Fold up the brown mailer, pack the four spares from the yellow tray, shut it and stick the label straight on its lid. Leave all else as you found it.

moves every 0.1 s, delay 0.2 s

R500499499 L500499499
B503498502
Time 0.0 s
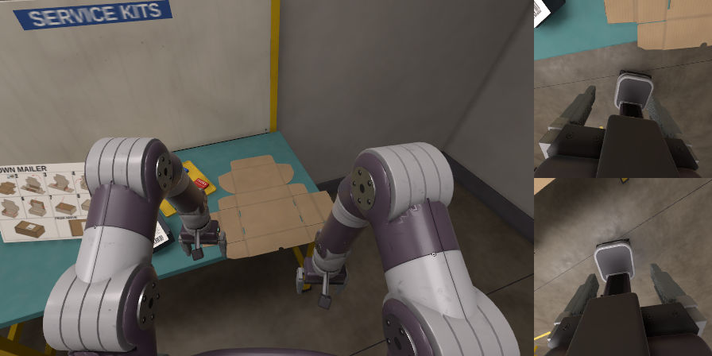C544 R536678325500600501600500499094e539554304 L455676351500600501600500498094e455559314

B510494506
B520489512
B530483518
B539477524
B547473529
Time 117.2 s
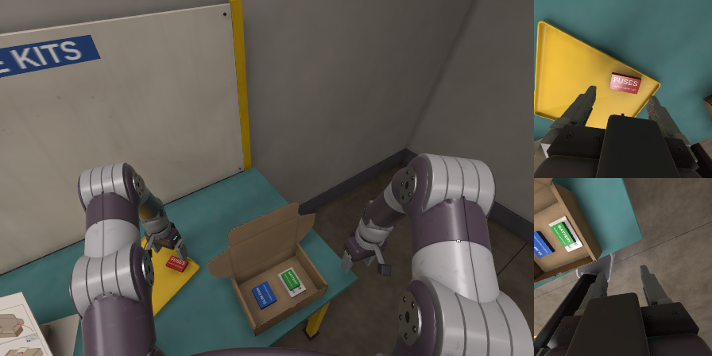C544 R567680344500600499595500532060e559563309 L418703365500600499595499469092e429587331

hold
hold
hold
L501498499
L502498499
hold
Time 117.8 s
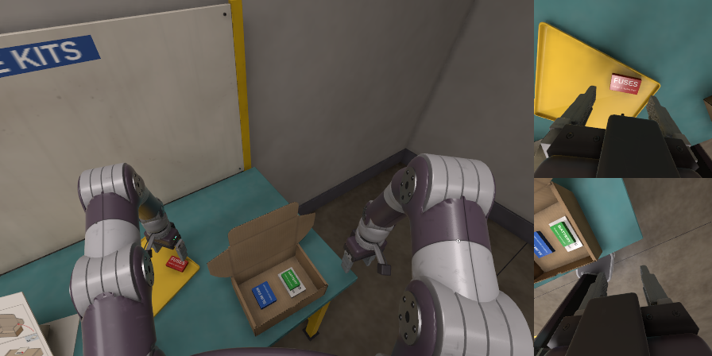C544 R567680344500600499595500532060e559563309 L418704365500600499595499468092e429587331

hold
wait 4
L501512498
L501524497500501500500
L502530496
L502529497
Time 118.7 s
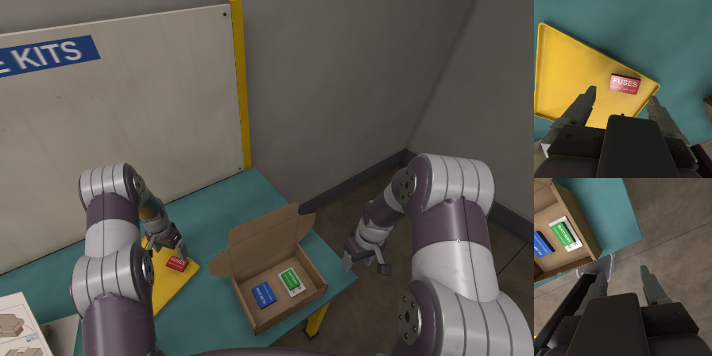C544 R567680344500600499595500532060e559563309 L418705366500600500595499468092e429588331

L501525497
L500520498
L500511499
hold
hold
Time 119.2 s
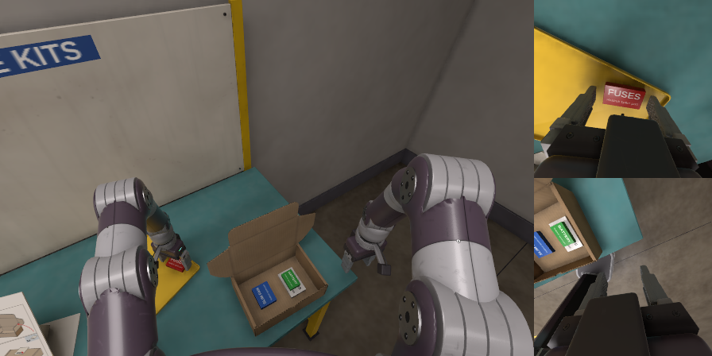C544 R567680344500600499595500532060e559563309 L419719364501600499595499468092e429600334

hold
L500499499501500500469
hold
hold
hold
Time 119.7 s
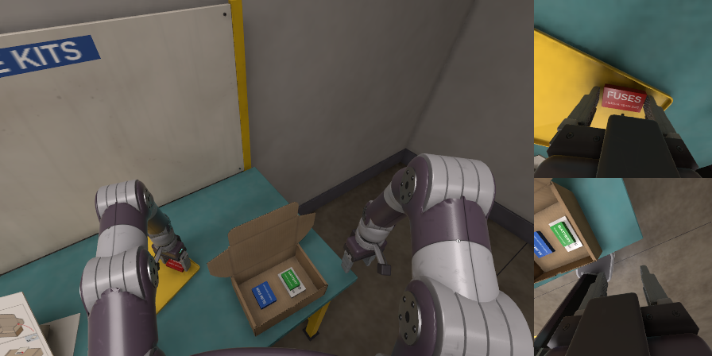C544 R567680344500600499595500532060e559563309 L419721364501600500595499468069e429601334

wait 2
L502477494500499500500
L503457487500496500500
L506451475499491500500
L509457464499488500500
L510462458499486500500
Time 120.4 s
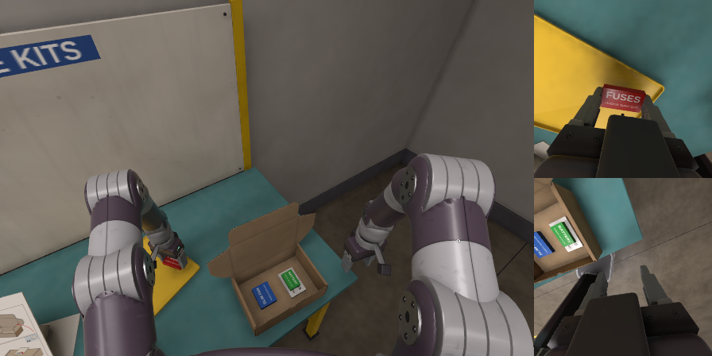C544 R567680343500600499595500532060e559563309 L419710361500600501596500471069e429592332

L511468455499485500500
L513479451498485499500
L517489448499485499500
Re500500501 L521494447499485500500e508487486
L527495449499485501500
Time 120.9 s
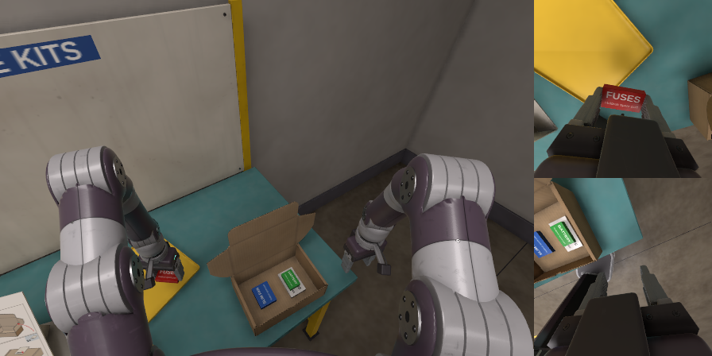C544 R567680344500600499595500532060e559563309 L425694339500600500600500497069e431570322

L535496457499485500500
L543496465499484500500
L550497477499484499500
L553498486500485499500
L555498494500485499500
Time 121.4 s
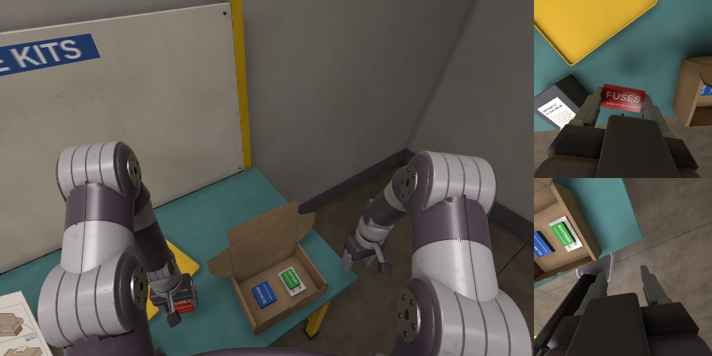C544 R567679344500600499595500532060e559562310 L446691317499600500596501527069e446564318

L555498500500486499500
L554498508500489499500
L551499513500492499500
L538499514
L523499513
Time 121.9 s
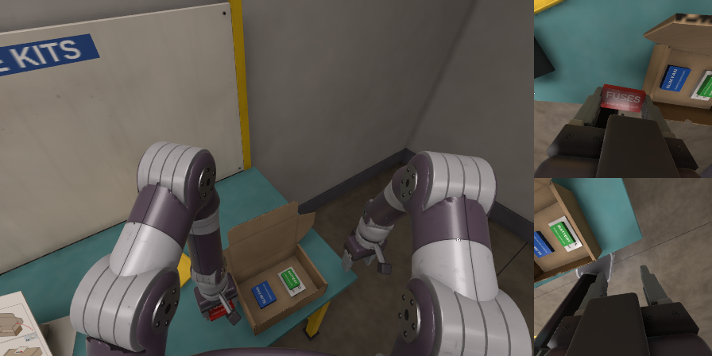C544 R566679344500600499595500532060e559562310 L471691317499600499588501547069e469564316

Re500500499 L515500513e511501506
L514500512
L516499511
L521500514
L530500523
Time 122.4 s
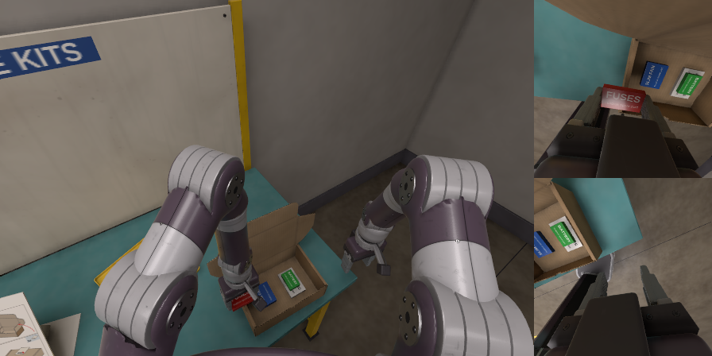C544 R567680344500600499595500532060e559563309 L483692324500600499587501549069e479566316

L535508528
L531523525
L521539517
L510549508
L502547502
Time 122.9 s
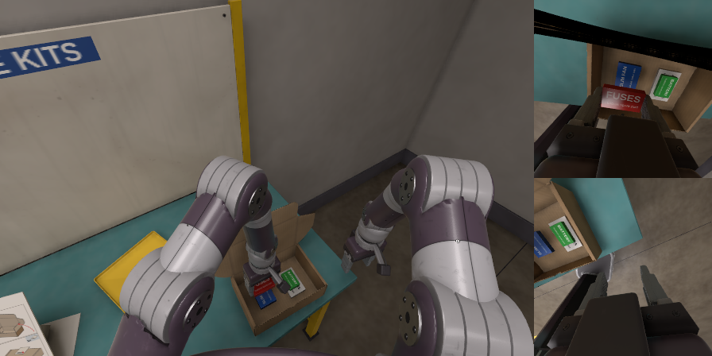C544 R566680344500600500595500532060e558563309 L499702337499600499587501549069e489577320

L499534499
L499519498
L499507498
hold
hold
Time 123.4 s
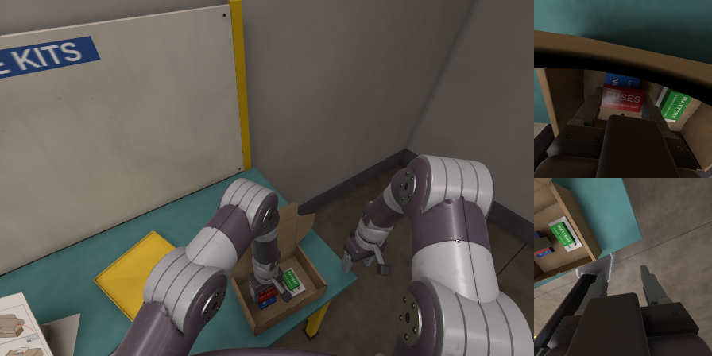C544 R566680344500600500595500532060e559563309 L500717337500600499587500549069e492591324

hold
hold
L498500500
hold
hold
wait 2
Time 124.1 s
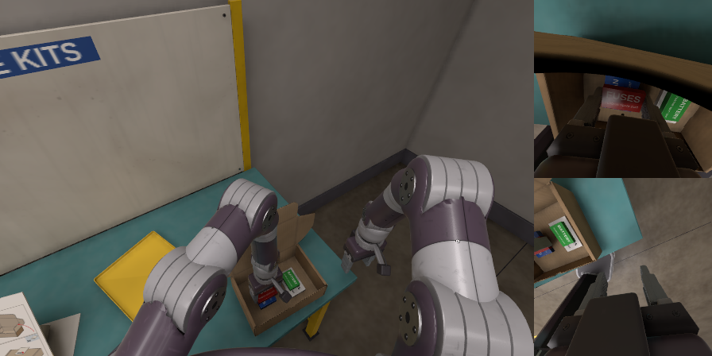C544 R566680344500600499595501532060e559563309 L499717337500600500587500548069e492591325

hold
L499499499500499500518
hold
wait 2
L499490499
L499472499
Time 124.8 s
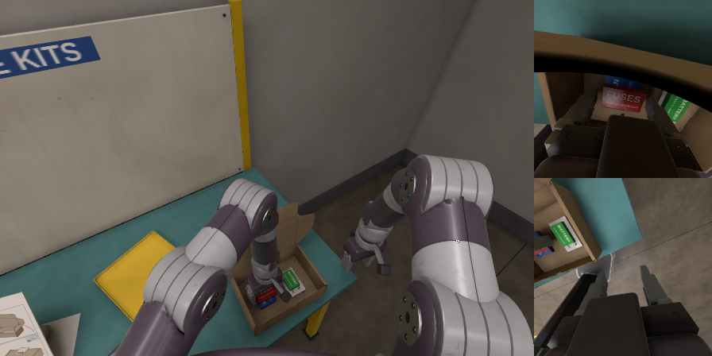C544 R566680344500600499595501532060e559563309 L499717337500600499587500549087e492591325

L499459499
L499455499
L499455499
L499454500
L499464499
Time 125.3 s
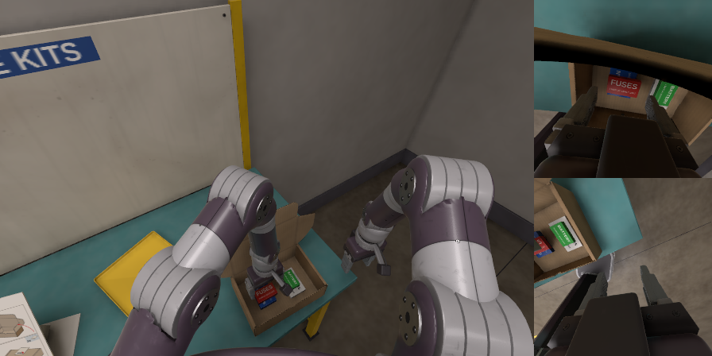C544 R566680344500600499595501532060e559563309 L499700337500600500587500549087e488574319

L499482499
hold
hold
hold
hold
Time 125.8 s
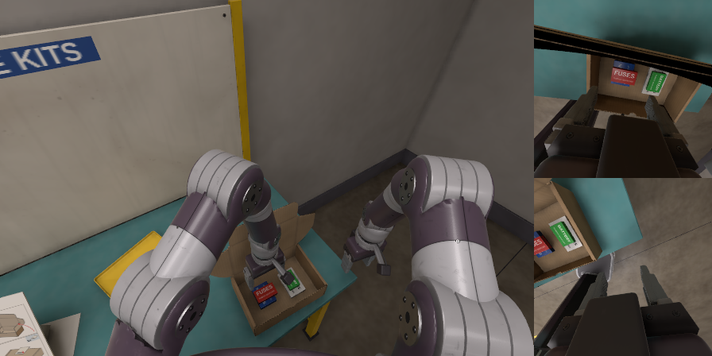C544 R566680344500600499595501532060e559563309 L499689337500600500587500549087e486567315

B499497504
B498489514
B496476529
B493463543
B492452556
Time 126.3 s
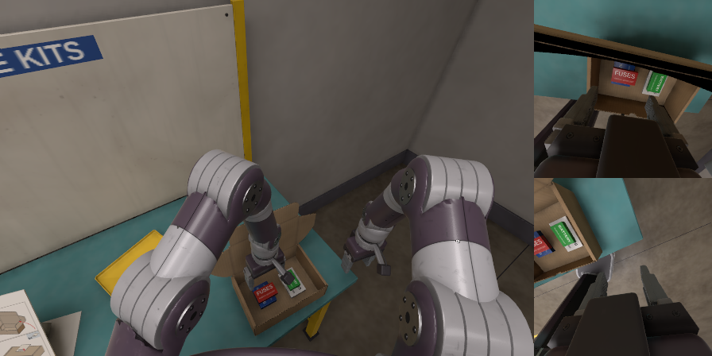C544 R567680344500600499595500532060e560563309 L500689337500600499587500549087e487567315

B491445566
B491439572
B490437575
B491438574
B491442569
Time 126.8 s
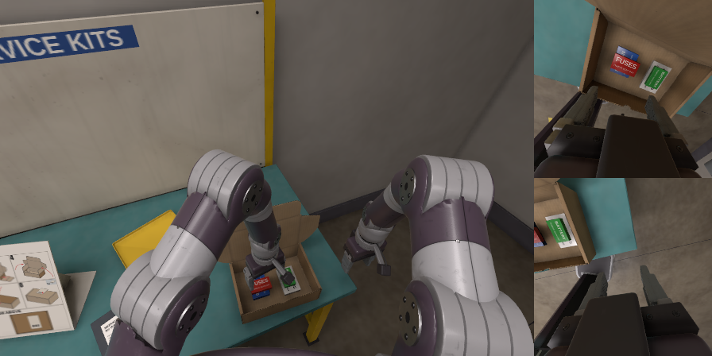C544 R567680344500600500595500532060e559563310 L499689338500600500587500549087e486567315

B492449561
B493459550
B495470537
B497482521
hold
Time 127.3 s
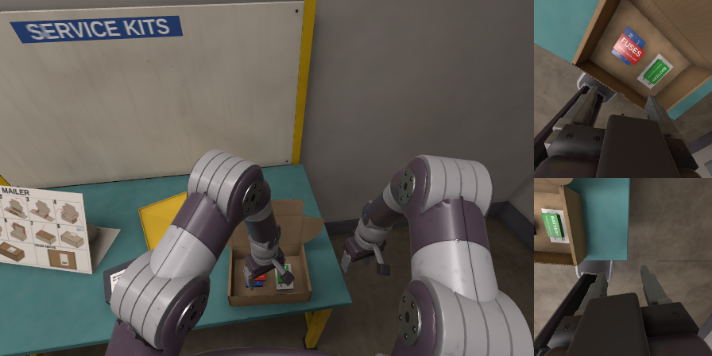C544 R566680344499600499595501532060e557563310 L498689338500600500587500549087e484567315

hold
hold
hold
hold
L501499499
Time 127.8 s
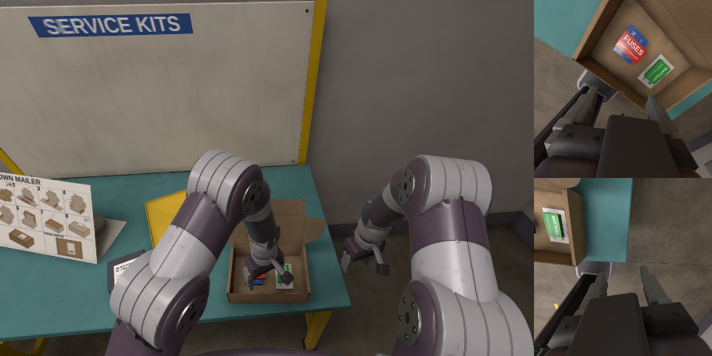C544 R566680344500600499595500532060e559563309 L499689337500600499587500549087e486567315

hold
hold
hold
hold
hold
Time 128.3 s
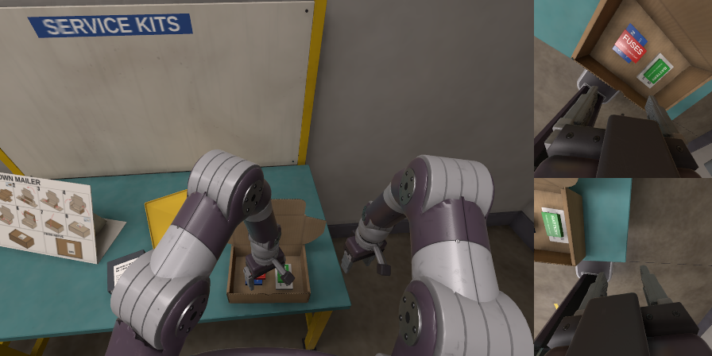C544 R566680344500600499595501532060e559563309 L499689337500600499587500549087e486567315

R489490501501501500490 L491501501502504495480
R478481503502503500500 L483502504505507490500
R472476504503504500490 L476501506507509489478
R470475504503504501500 L473501506507509489500
R470474504503504501500 L474502506508510488500
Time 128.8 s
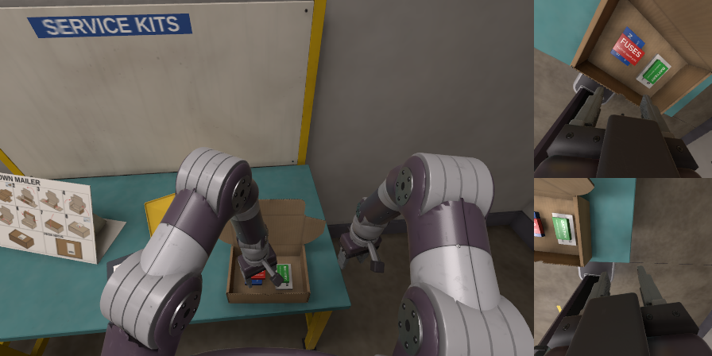C544 R561675345500600501595500530040e555561307 L494690338509600503590491544052e481567316

R469472505504504501490 L473504505508511487480
R465469506504505501500 L469504506509513486500
R461466507504505501490 L466505507510514485482
R458465507504505501500 L466506508510514484500
R458465508504505501490 L470509507510512485492
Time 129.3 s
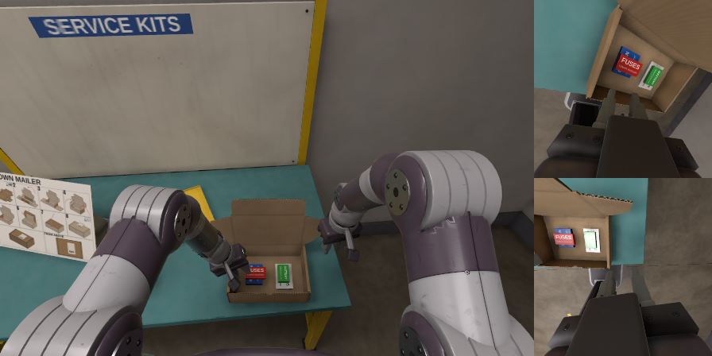C544 R544661348499600508598499522020e547552299 L480691343533593514591465522012e460574306

R459465508504506502500 L480519505508509489500e474529511
R460465509504506502490 L491527503505506493500
R461468514505506501500 L498527501
R464473522505506501500 L501520499501501500500
R471483534505506502500 L502510498
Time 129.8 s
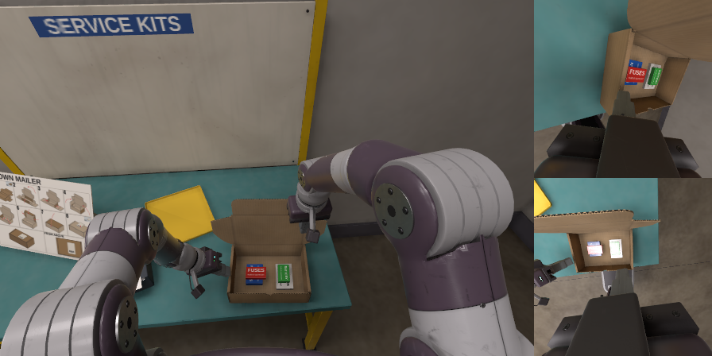C544 R521641354500598518599498511000e539545289 L469702347554582517583445501000e444592308

R478495544505505502500
R485509548504505501500
R490518541503504501500
R496518524503502501500
R500512508
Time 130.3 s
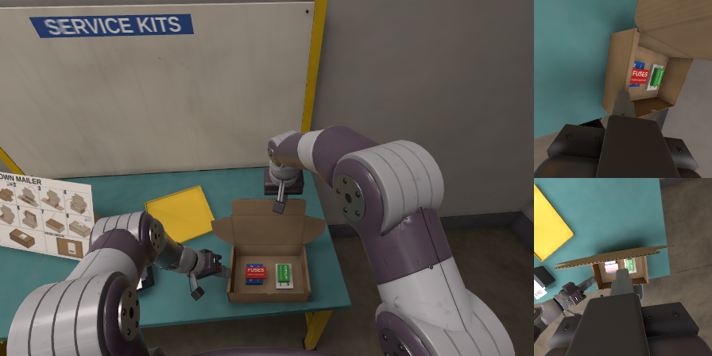C544 R511639372501597524600499502000e533551300 L469703347555581518583444500000e443593308

R501505500
R501505499
hold
hold
R501505493
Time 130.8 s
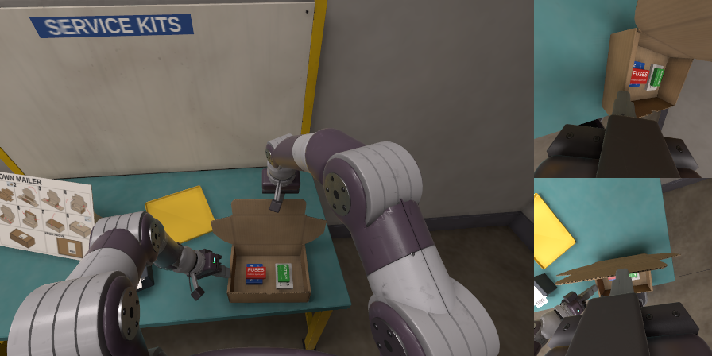C544 R510643377500596527600500501000e531555305 L469703348555581518583444500000e443593309

R501505486
R501506483
R502506482
R502508481
R502509480
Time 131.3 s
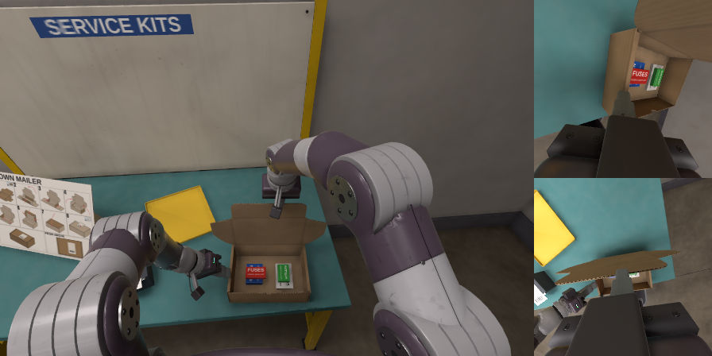C544 R510643371500596528600500501000e532552301 L469703348555581518583444500000e443593309

R502511481
R502513482498500499500
R502516483
R502518484
R502521487
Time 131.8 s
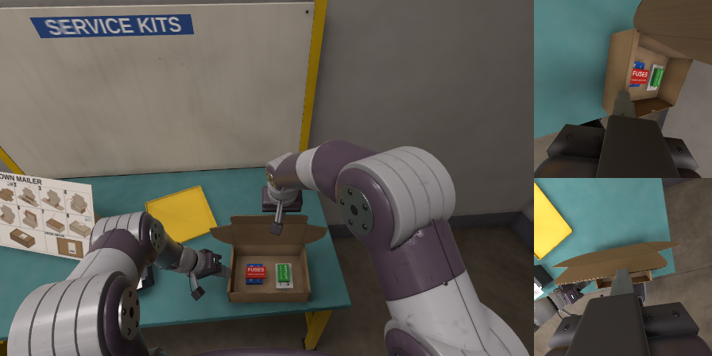C544 R510645361500596528600500501000e532549295 L469703348555581519583444500000e443593309

R502523490
R503524493
R503523494
R503524496
R502524499
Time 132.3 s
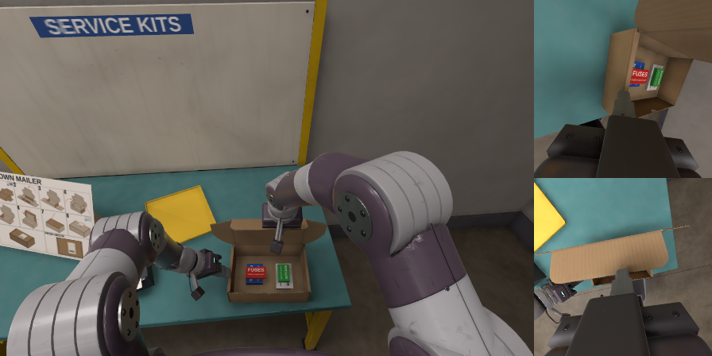C544 R510654355500596527600500501000e531551295 L469702348555581518583444500000e443593309

R502524502
R502519505
R502492505499500503500
R502464505498500506500 L500504498
R506451510497500508500 L490489499
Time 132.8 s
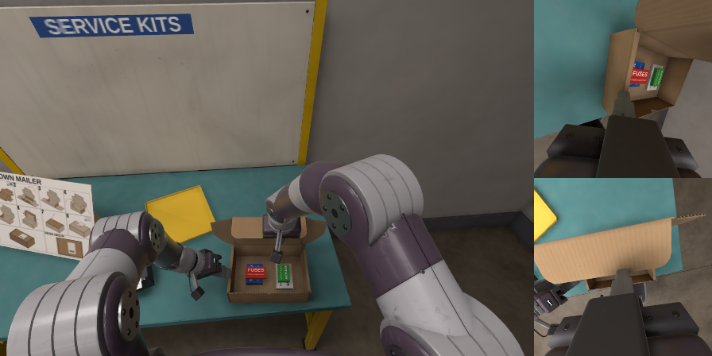C544 R510663356499597526600500501000e529556299 L469702347555581518583444500000e443593308

R513455514497500508500 L479471501
R529469512497500508500 L469460506
R545484507498500507500 L466461510
R553493505498499507500 L467464517
R554496506498499507500 L471467524
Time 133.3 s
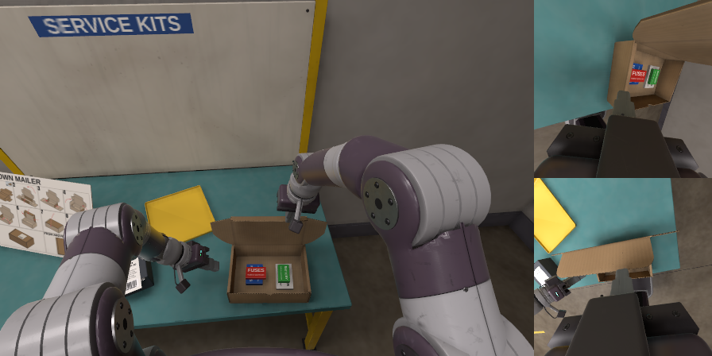C544 R519643360486597521599514501000e539547294 L459691348554582519583445500000e440585305

R553502508498500508500 L478471535
R550512509498500510500 L488475542
R541525512499500512500 L502480543
R532536515500501513500 L513484538
R526542517500501514500 L512491523
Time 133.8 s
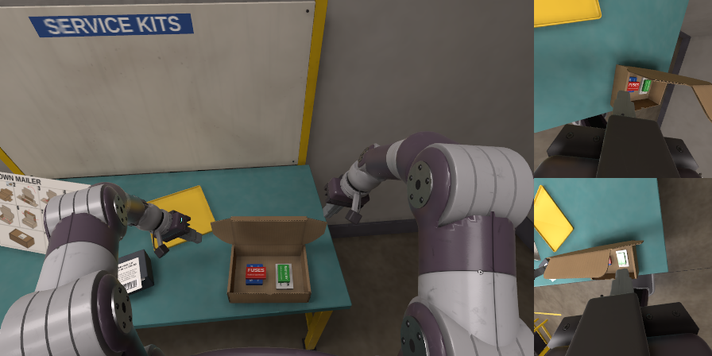C544 R547647365468593517595532501000e556552301 L448675368554582518584445501000e434579311

R522544517501501514500 L505496508
R510544516501501512500
R498541514501500510500
R495526509
R497510503
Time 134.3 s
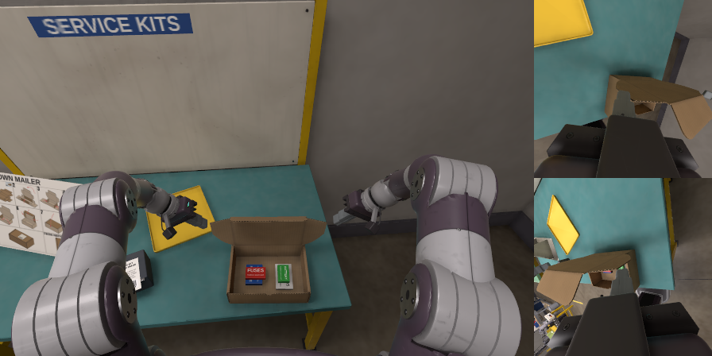C544 R554667373449585516586551501000e567569314 L450672373554582518584445501000e435579313

R499501499501501500500
hold
hold
hold
hold
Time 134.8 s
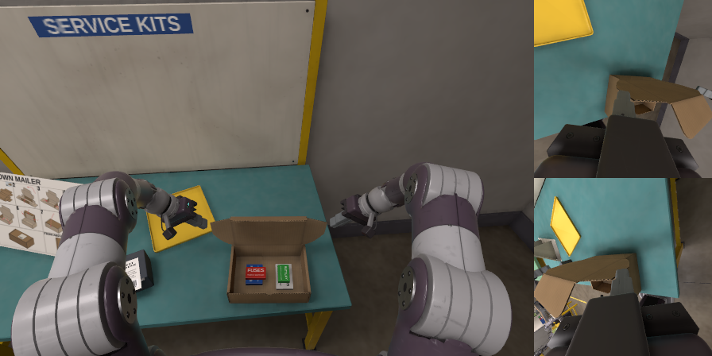C544 R554671375446583517584554501000e569576319 L451673374554582518584445501000e436579313

L501500499
hold
hold
R500499499
hold
hold
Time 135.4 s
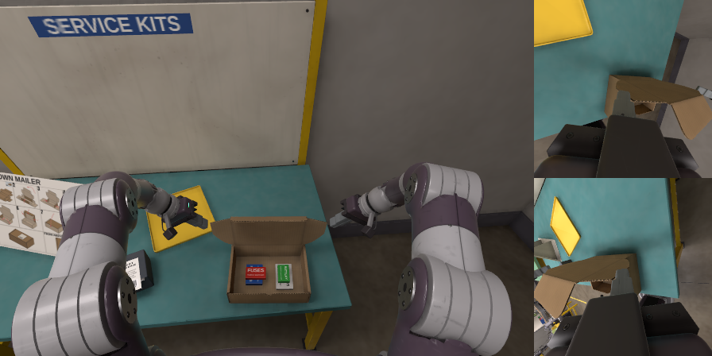C544 R554672375446583517584554501000e569576318 L451673373554582518584445501000e436580313

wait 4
R496499498 L507499501
R492499497 L513499503
R491499497 L510499503
R492499498
R492500498
L503500498
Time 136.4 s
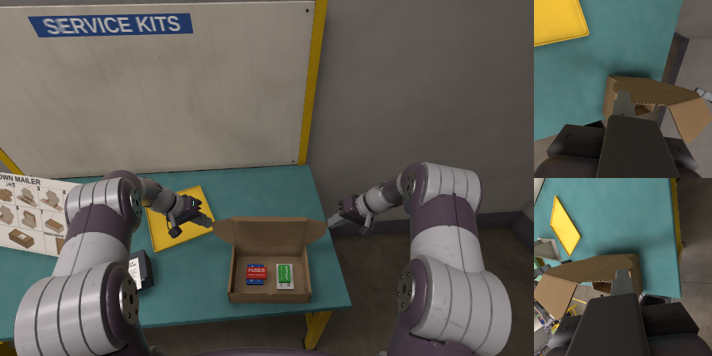C544 R552671374447583517584554501000e568575318 L454673375553583518584446501000e437579314

hold
hold
R495500495 L504500495
R495500491 L504500491
R494500488 L504500488
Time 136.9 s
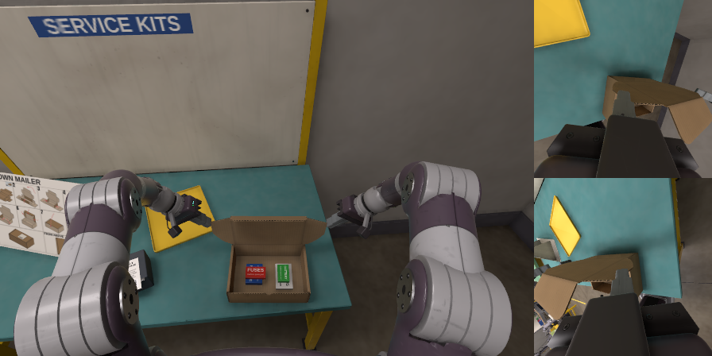C544 R551671374447583517585553501000e567574318 L453673375553583518584446501000e437579314

R493500488 L505500488
R494500488 L506500487
R494500487 L506500486
R493500485 L507500485
R492500484 L508500484
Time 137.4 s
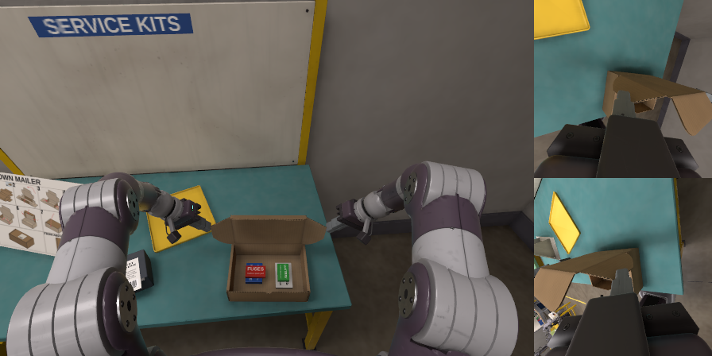C544 R549672369447583518584554501000e566572315 L454673370553583518584446501000e438577310

R489501483 L511500483
R487501483 L513500482
R484501483 L516501483
R482500485 L517500485
R481500487 L519500487
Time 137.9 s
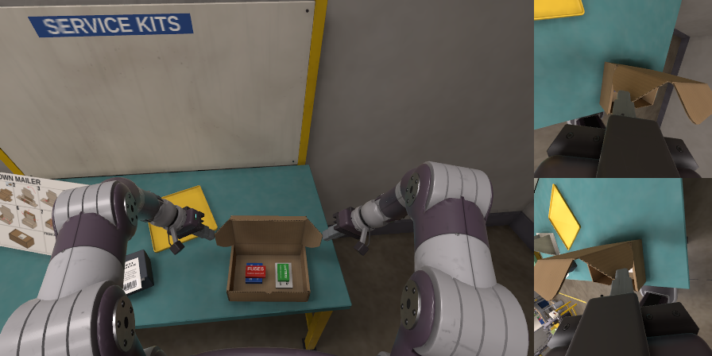C544 R545672362447583517584554501000e564569312 L458673363553583518584446501000e440574307

R480500490 L520500490
R480500493 L520500493
R485500497 L514499496
R510498503 L490498502
R536497511 L465497512
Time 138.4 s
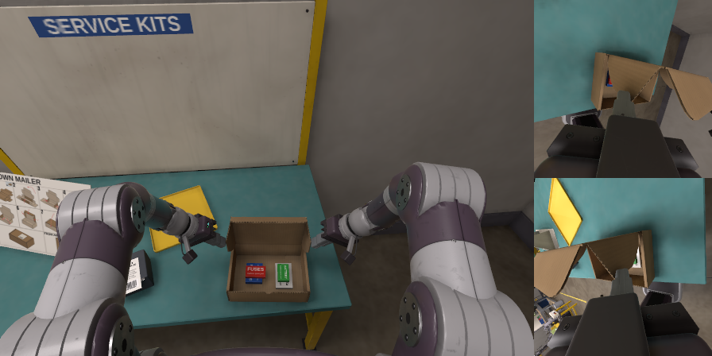C544 R535672357446583517584554501000e559567310 L468674357553583518584446501000e445572304

R539497527 L462497528
R527499538 L474498539
R514500529 L487500529
R506500512 L494500512
hold
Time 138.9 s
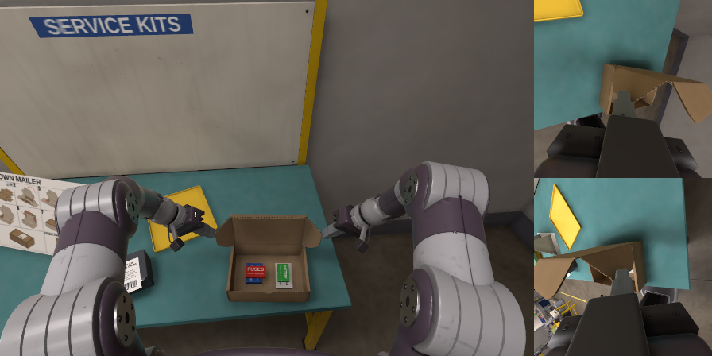C544 R547672367446582517584555501000e565571315 L457673367554582517583445500000e439576310

hold
R500498498
hold
hold
L500499500
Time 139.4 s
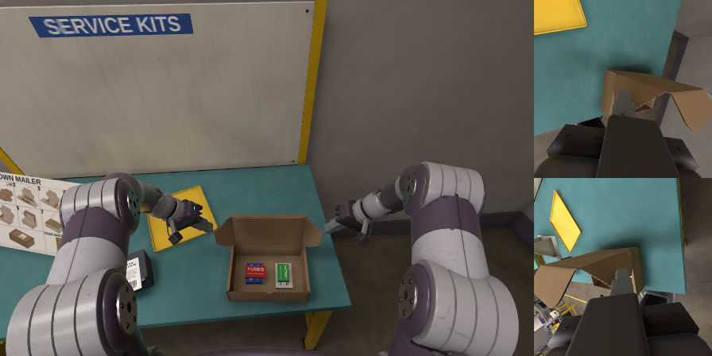C544 R548671370446583517584554501000e566572316 L455673370554582518584445501000e438577312

L500499499
L500499499
hold
hold
hold
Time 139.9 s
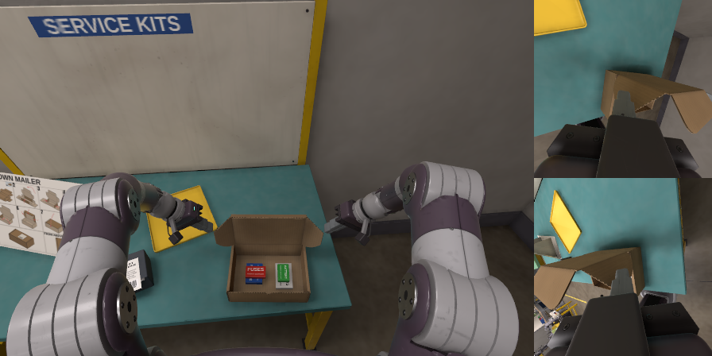C544 R548672369446583517584554501000e566572316 L455673370554582518584445501000e438578311

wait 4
L500498498
L500498497
hold
hold
hold
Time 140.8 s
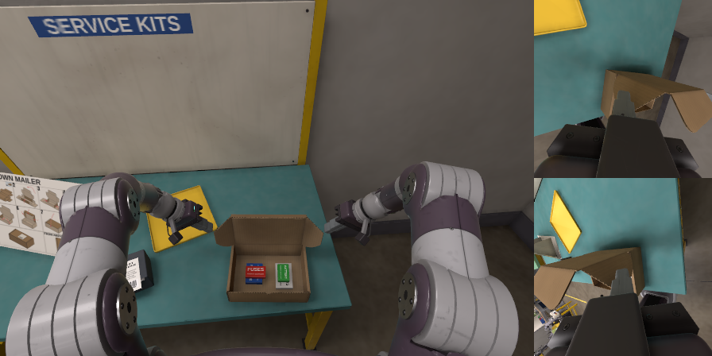C544 R548672369446583517584554501000e566572316 L455673370554582518584445501000e438577311

R485499509 L516500509
R471500518 L531499518
R471500514 L530499514
R480499503 L520499503
R487498495 L513498495
R490498493 L510498493
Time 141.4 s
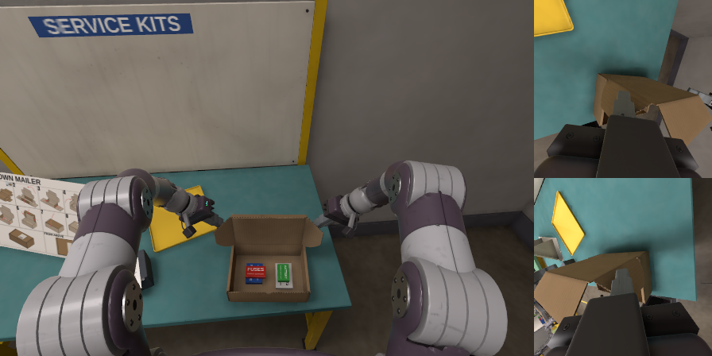C544 R540672374446583517584554501000e561574318 L464673375554583518584445501000e443578314

R490499496 L510499495
R490500499 L511500498
R492500500 L509500499
R494499499 L506499499
hold
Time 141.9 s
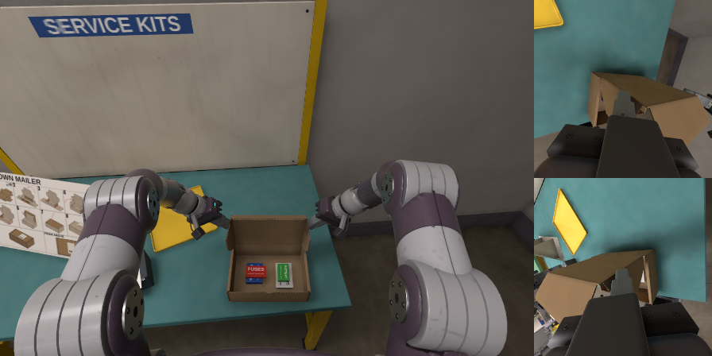C544 R534672373447583517584554501000e558573318 L470673374553583518584446501000e446577313

hold
hold
hold
R496500494 L504500494
R496501489 L504501489
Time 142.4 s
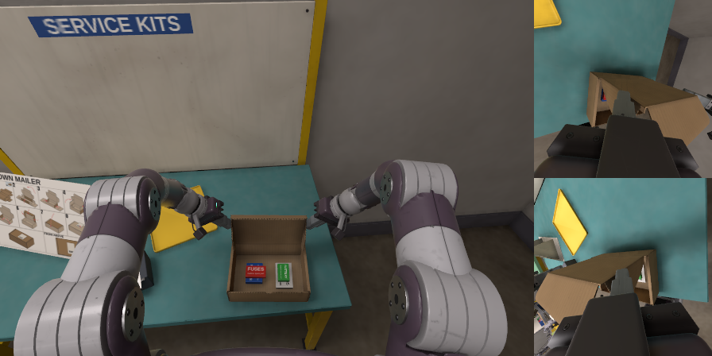C544 R534672373447583518584554501000e557572318 L470673374553583518584446501000e446577313

R496502482 L504501483
R495502477 L504502477
R495506472 L504506472
R496510469 L504510469
R496516467 L504516467
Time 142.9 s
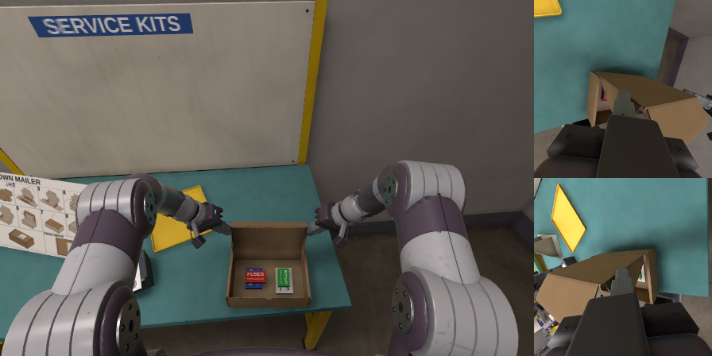C544 R533672366447583518584554501000e557570315 L470673367553583519584446500000e446575309

R495520467 L504520467
R495525468 L504526468
R495529471 L504529471
R496532475498500500500 L504532476
R497530480 L503531481
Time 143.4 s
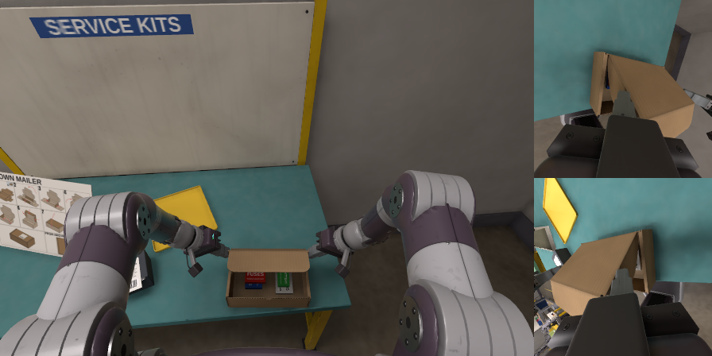C544 R533680351447583518584554501000e558571311 L470681352553583519584446500000e446575304

R500519488 L499519488
R506503495500497500500 L494509495
R514480498502487496500 L491514505500502500500
R519461498505477492510 L491524510500502500500
R517451498506470489507 L493519508500502500500
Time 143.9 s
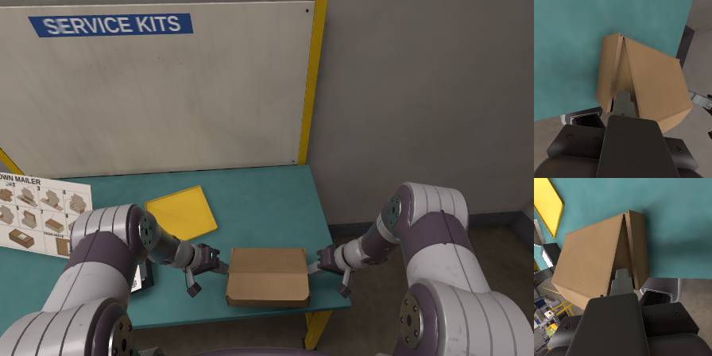C544 R535689344447583516585553504000e560577310 L468692345554582518584445500000e444582303

R511449498506468488517
R501449498505468488500 L499500499
R490451499505468488537
R476461499506467488500
R464473500506466487517
